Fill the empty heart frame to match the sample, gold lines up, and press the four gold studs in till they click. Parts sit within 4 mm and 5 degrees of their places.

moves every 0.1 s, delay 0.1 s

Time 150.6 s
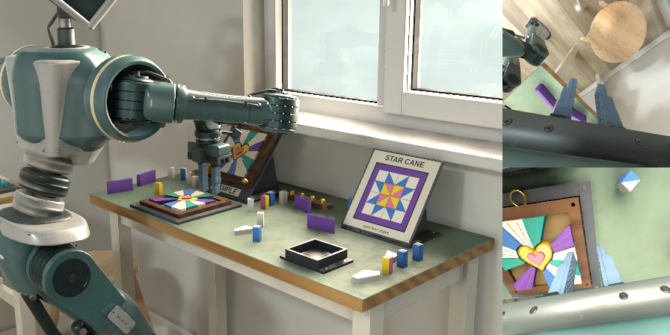C514 R474631691500600500572500431031e514569632 L377610774500600500518500598027e304558754

R528501444500510500500
R528501445500509500500
R527501447499509500500
R523503455499508500500
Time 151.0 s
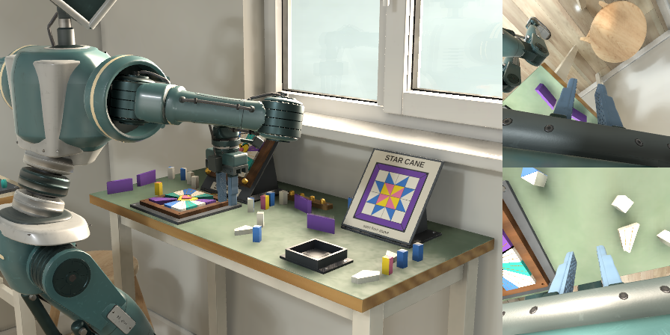C514 R486631667500600501562501421031e514567601 L377610774500600500518500598027e304558754

R518505464499506500500
R512508477499504500500
R505509490
R502506496
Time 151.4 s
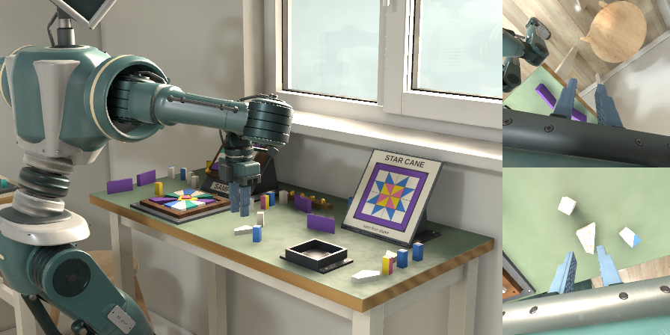C514 R492633654500600500556500417031e507565582 L377610774500600500518500598027e304558754

hold
hold
hold
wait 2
R500500501500501500500
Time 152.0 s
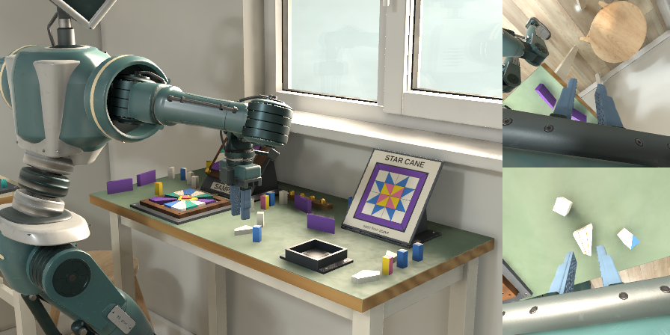C514 R493635653500600500555500417031e507565581 L377610774500600500518500598027e304558754

hold
R500500501
hold
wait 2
R500501500
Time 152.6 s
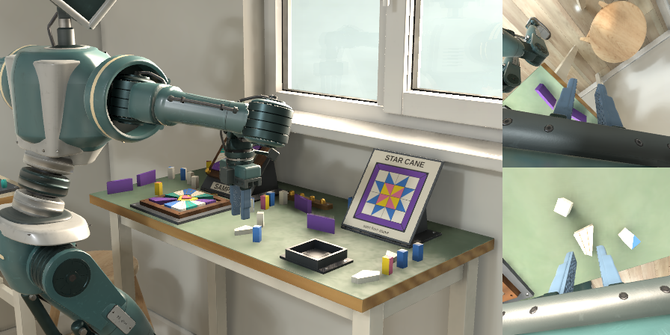C514 R493635653500600500555500416031e507565582 L377610774500600500518500598027e304558754

R500504500
R500507500500501500500
R499513500
R499518500
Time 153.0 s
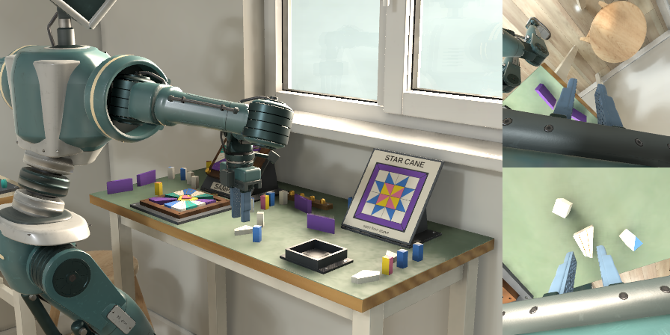C514 R493637653500600500554500416031e507566582 L377610774500600500518500598027e304558754

R500516500
R500510500
R500505500
R500502500
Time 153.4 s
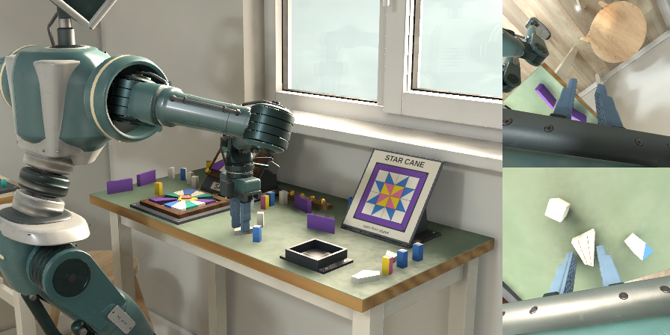C514 R492642653500600500554500416031e508568583 L377610774500600500518500598027e304558754

hold
R500500500500500500496
hold
R500500500500500500496
R500500500500500500496
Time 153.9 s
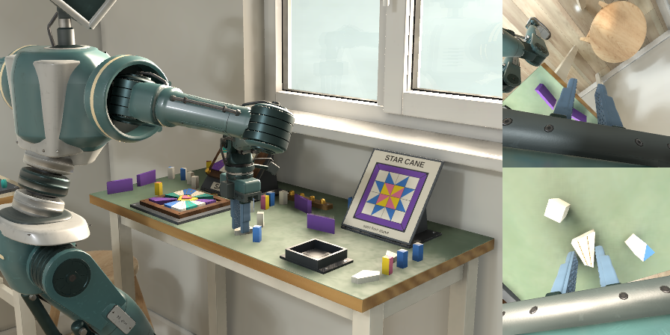C514 R492643653500600500554500416027e508568583 L377610774500600500518500598027e304558754

hold
R500500500500500500496
hold
R500500500500500500496
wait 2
R500493500
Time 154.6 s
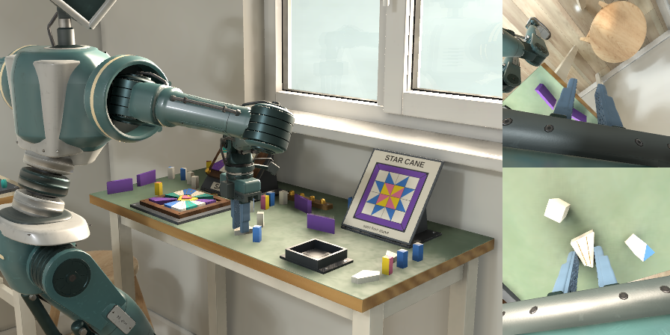C514 R492643653500600500554500416024e508568583 L377610774500600500518500598027e304558754

R500486500e500493498
R499478501500502500500e500491498
R497473503500506500500e501490500
R492475508500515499500
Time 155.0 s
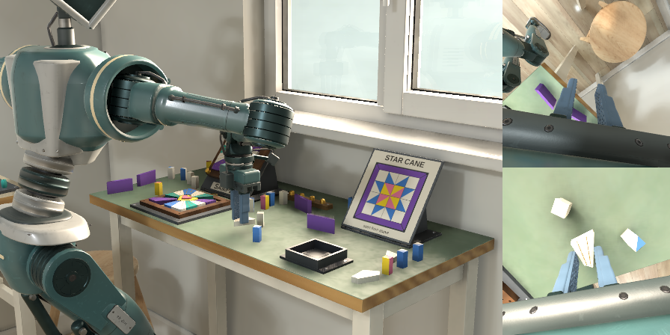C514 R492636654500600500552500414024e508566582 L377610774500600500518500598027e304557754

R487481514500525499500
R481489519500536499500
R478496523500543499500
R477500524500546499500
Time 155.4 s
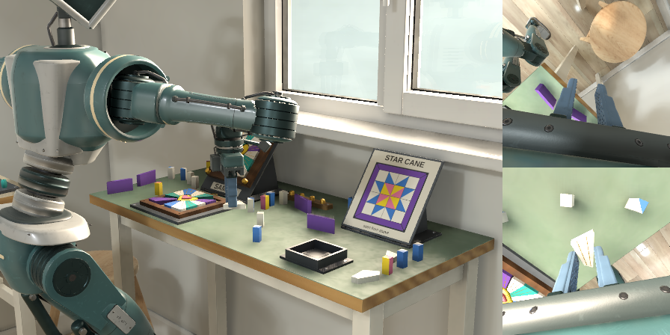C514 R486629660501600499512499401024e511565589 L377610774500600500518500598027e304557754

R477501524501547499500
R476500524501547498500e506509543
R476500524500547499500e504507544
R476500525500547499500
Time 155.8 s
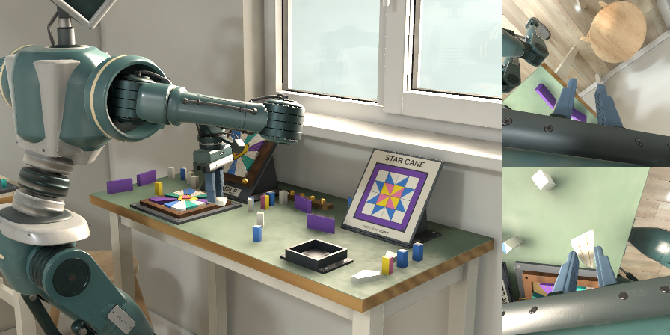C514 R477629669502600499453500412024e515569607 L377610774500600500518500598027e304557754

R476500524499547499500
R476500524500546500500
R476500524500547500500
R475500524499547500500
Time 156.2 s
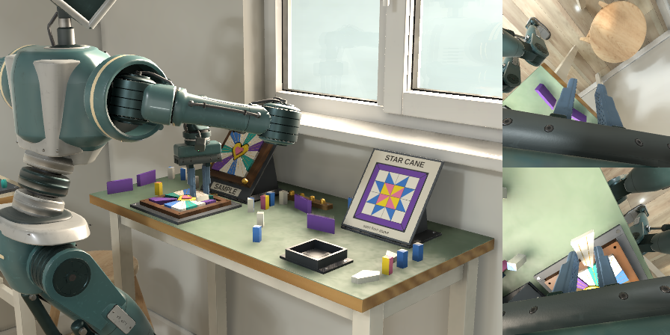C514 R465629682500600496404499471024e514574625 L377610774500600500518500598027e304557754

R475500524499546500500
R475500524500547500500
R476500524500547500500e487509530
R476500524500546500500
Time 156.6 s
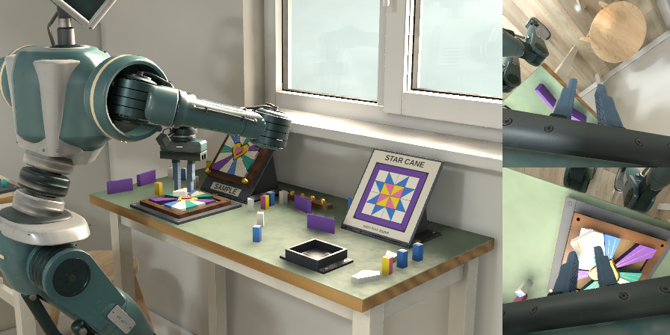C514 R454629692497600495408499540024e509580641 L377610774500600500518500598027e304557754

R477501523500543501500
R481507519500536501500
R486513514500527501500
R492516508500515500500
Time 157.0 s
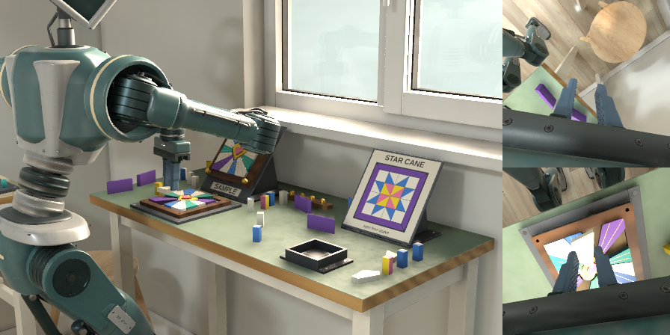C514 R446630701494600496441499581024e504584651 L377610774500600500518500598027e304558754

R497514503500506500500
R499508501
hold
hold
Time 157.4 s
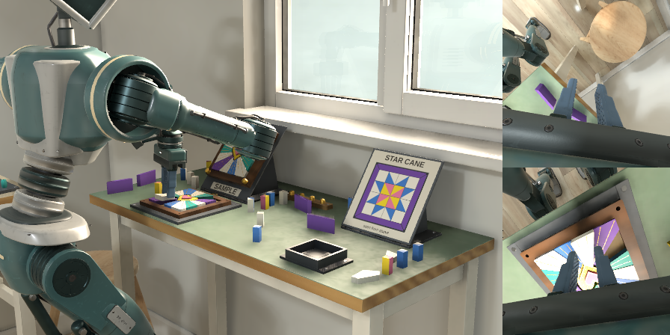C514 R444636703493600497454499589024e501588652 L377610774500600500518500598027e304558754

R500500499500500500500
hold
R501501499501500499500
R501502499
R500503499
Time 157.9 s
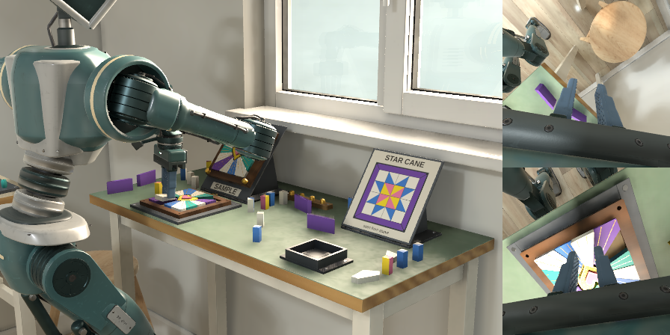C514 R444636702494600498454499589024e501588652 L377610774500600500518500598027e304558754

R500503499
R500505500
R500506500
R501504501500500501500
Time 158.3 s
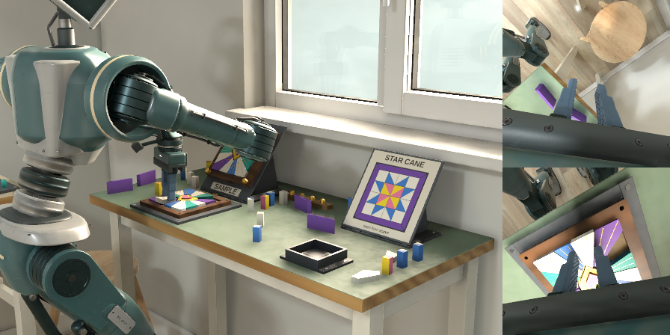C514 R444638702494600498454499589024e501589652 L377610774500600500518500598027e304558754

R502502502
R502501502
R502500501500500499500
R502500501501500497500
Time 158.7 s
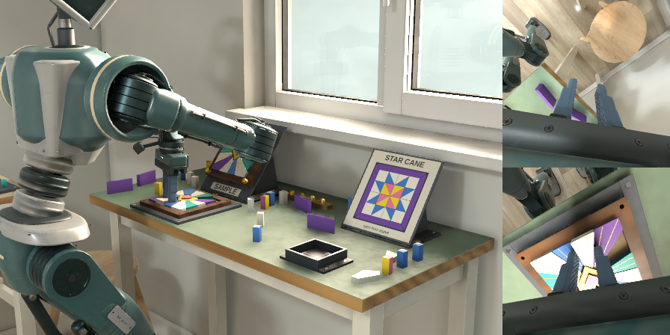C514 R445639703493600498454499589024e501589651 L377610774500600500518500598027e304558754

R501501500503500496500
R500501500503500495500
R500501500502500496500
hold
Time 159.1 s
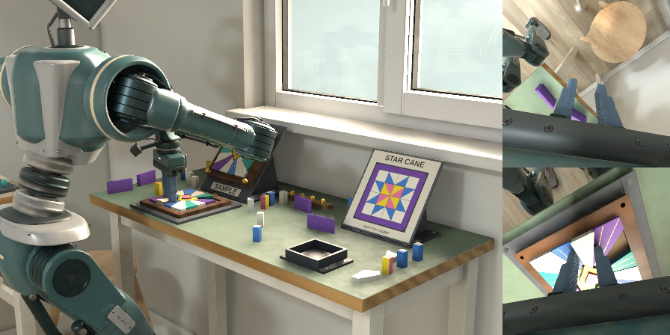C514 R445639703499600501453499588024e501589652 L377610774500600500518500598027e304558754

hold
R500500500500500500510
R500500500500500500505
hold
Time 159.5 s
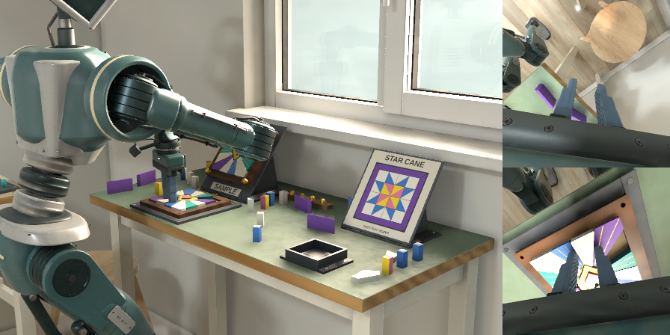C514 R445639703500600501453499588030e501588652 L377610774500600500518500598027e304558754

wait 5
R500501499
hold
hold
R501495498
R504489495
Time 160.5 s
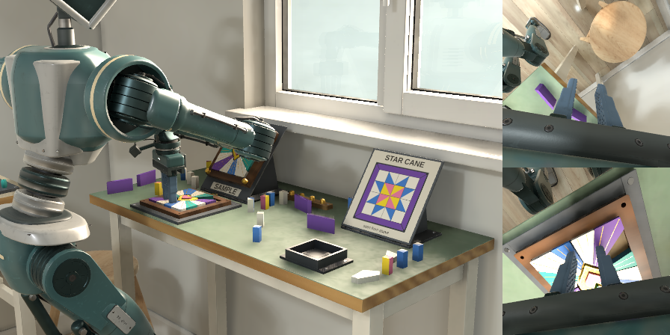C514 R445639703500600502453499588029e501588652 L377610774500600500518500598027e304558754

R512483487
R520482478500500500510
R530487467500499500500
R537495459
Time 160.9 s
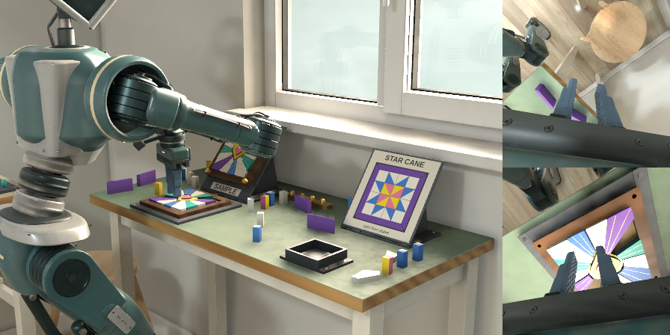C514 R450633697500600502453498588029e505585646 L377610774500600500518500598027e304558754

R540499455499499500500
R541500455499498500500
R541500455499498500500e507481427
R541500455e499478427
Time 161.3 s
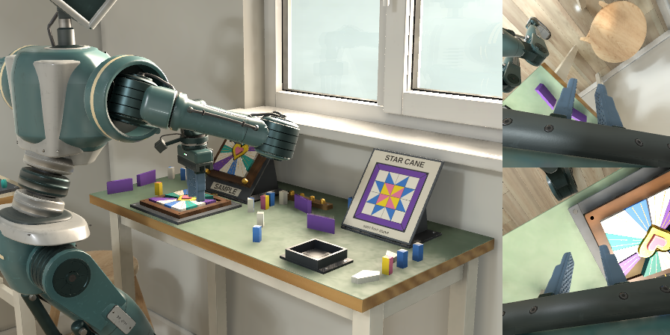C514 R467631678500600502451499587039e513580619 L377610774500600500518500598027e304558754

R541500455499499500500e491478427
R540500454499498500500e483477431
R541500454
R541500455499499500500
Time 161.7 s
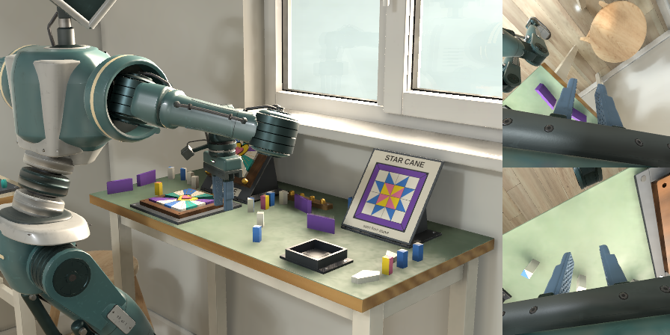C514 R484631658500600501449499586039e509571588 L377610774500600500518500598027e304557754

R541501455499499500500
R541501455500499500500
R541500454500498500500
R541500454
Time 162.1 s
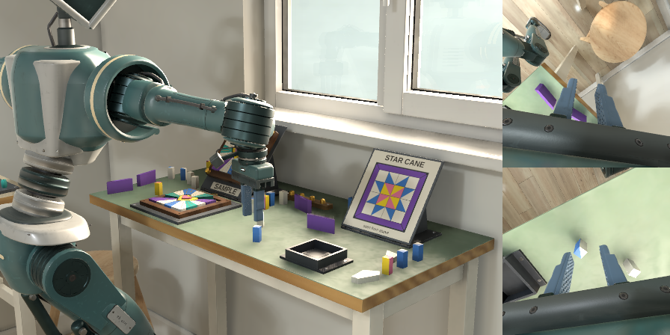C514 R502631639500600501448499586039e496561565 L377610774500600500518500598027e304558754

R541500455499499500500
R541500455499499500500
R541500455499498500500
R541500455e489498491
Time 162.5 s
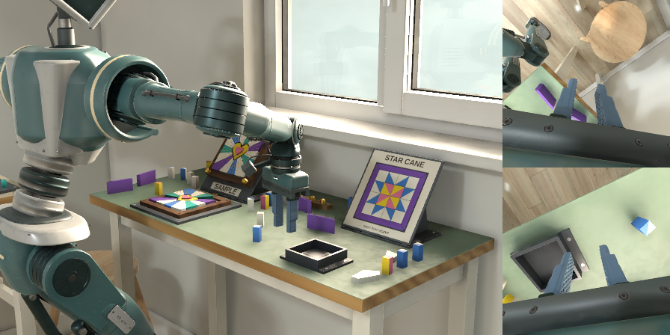C514 R520631619500600501447499585039e486554556 L377610774500600500518500598027e304558754

R541500456500498500500
R541500455
R541501454
R540501457499498499500
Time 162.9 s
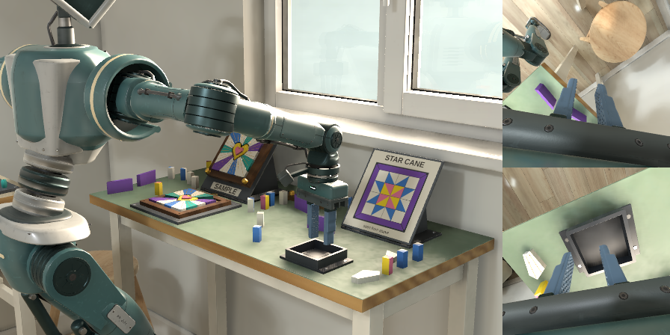C514 R537631599499600501445499583039e483553553 L377610774500600500518500598027e304557754

R534503464
R526505471
R516508482
R508509492
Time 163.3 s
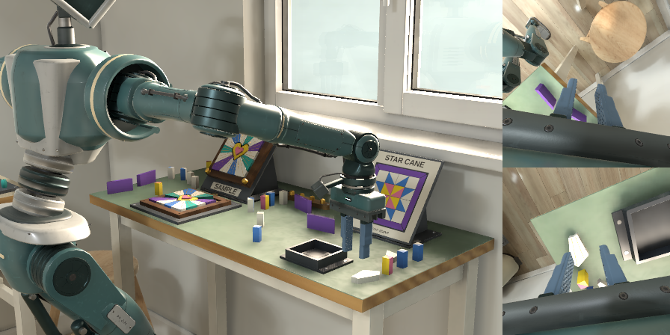C514 R552632582500600500443500582039e486555556 L377610774500600500518500598027e304557754

R503506498
hold
hold
hold
hold
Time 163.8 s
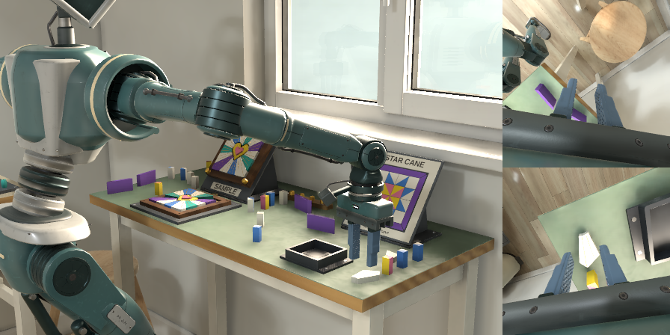C514 R554635580500600500443500582039e487555557 L377610774500600500518500598027e304557754

R500504500
R500510500
R500515500
R500516501
R500513501
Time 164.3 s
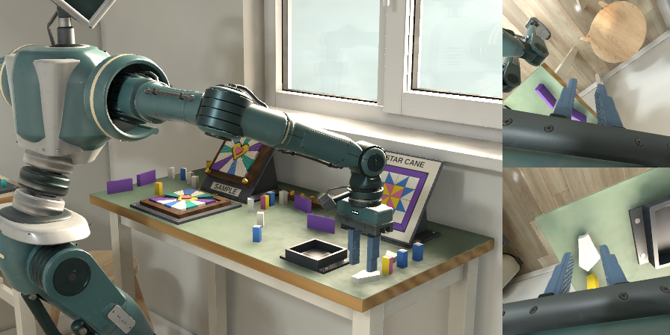C514 R554638580500600500443500582039e488556557 L377610774500600500518500598027e304557754

R500509500
hold
R500501500
hold
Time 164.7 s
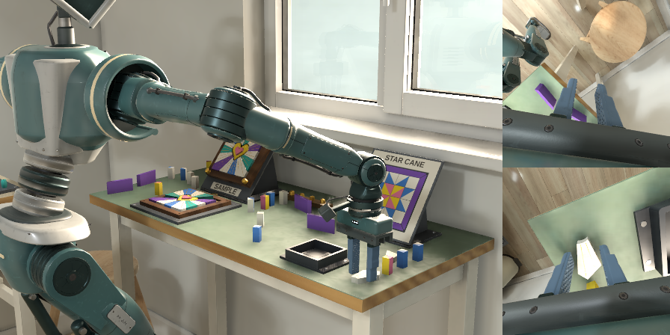C514 R554642580500600500443500582039e489557558 L377610774500600500518500598027e304557754

R500500500500500500496
hold
R500500500500500500496
hold
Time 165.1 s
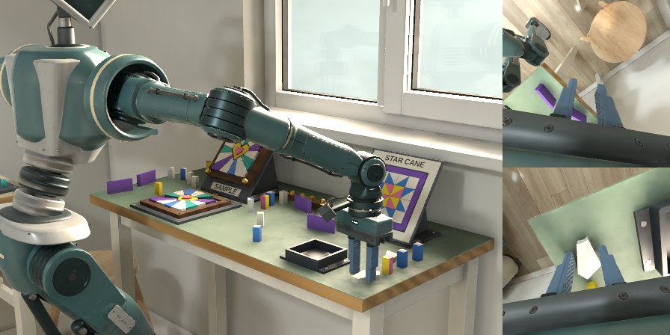C514 R554643580500600500443500582031e489557558 L377610774500600500518500598027e304557754

R500500500500500500496
hold
R500500500500500500496
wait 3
R500494500
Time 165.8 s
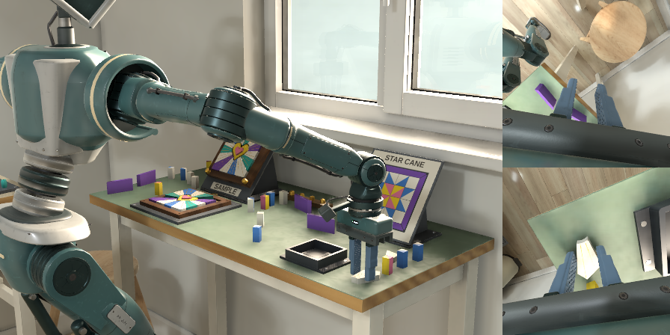C514 R554643580500600500443500582030e489557558 L377610774500600500518500598027e304557754

R500486500
R498477502
R494473506500501500500
R484476514500503500500
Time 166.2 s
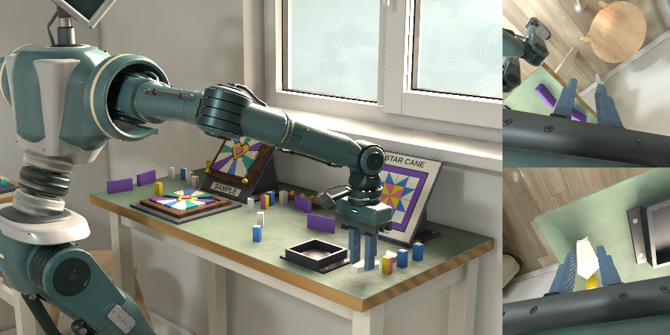C514 R554637580500600500443500582030e488555557 L377610774500600500518500598027e304557754

R473482523500504500500e485495489
R463490533501505500500e484496489
R457496540501506500500
R455500544501507500500
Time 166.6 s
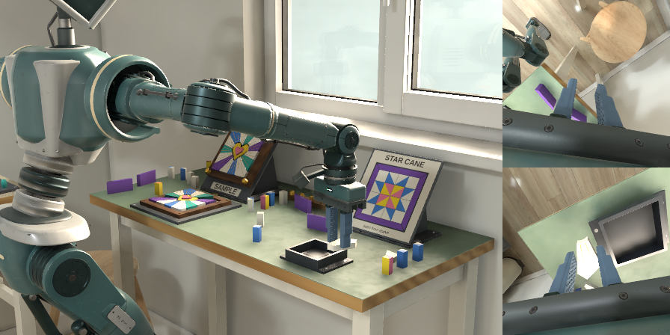C514 R541629592501600500449500586030e481553553 L377610774500600500518500598027e304557754

R455501546501507500500
R457500547500507500500
R458500547500507500500
R459501549501507500500
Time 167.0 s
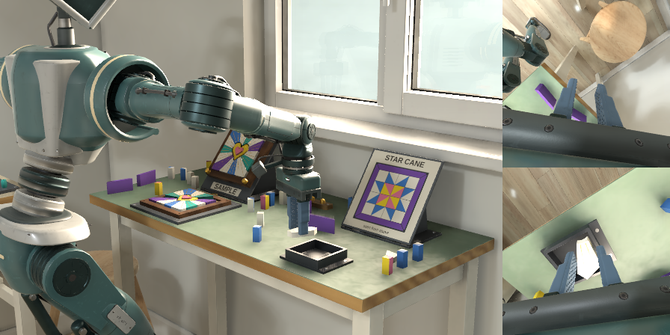C514 R522629612502600500458501591030e481552552 L377610774500600500518500598027e304557754

R461500550501507500500
R462500550501507500500
R464500551501507499500
R465500553500507499500
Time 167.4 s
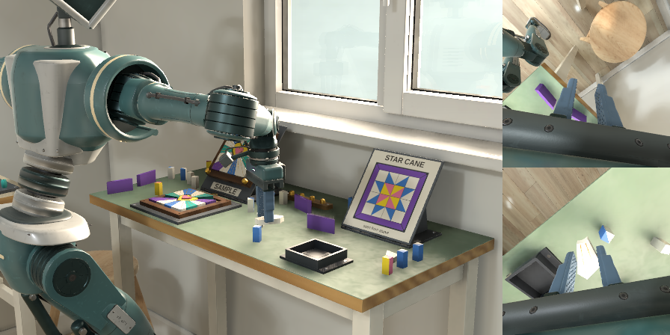C514 R507629631502600501466500594030e491557560 L377610774500600500518500598027e304557754

R466500554500507499500e539525553
R468500554501507500500e534523560
R470499555501507499500e529523568
R471500555500507499500e523521572
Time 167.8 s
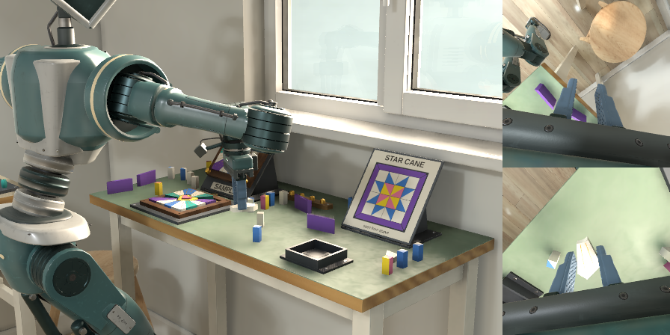C514 R491629658504600501477500597030e507568582 L377610774500600500518500598027e304557754

R472500557500507499500
R473500558501507500500
R474500558501507500500
R476500558501507499500
